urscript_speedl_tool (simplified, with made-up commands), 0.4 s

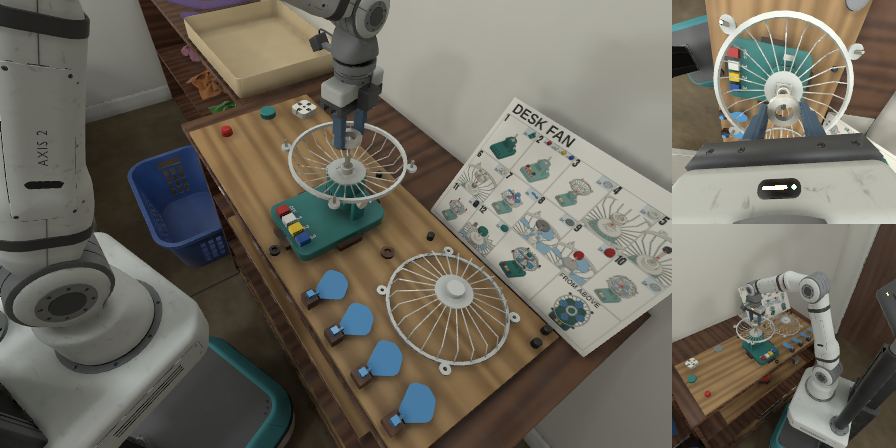R 39 438 569, 0 100 -1, 67 0 74, 45. Base. Camera 674, 2 78 63, 100 -3 0

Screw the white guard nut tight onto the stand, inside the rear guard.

speedl(in_tool([-0.001, -0.002, 0.110, 0.00, 0.00, 0.00]), a=5)
rq_move(173)
set_base([0.000, 0.000, 0.000])
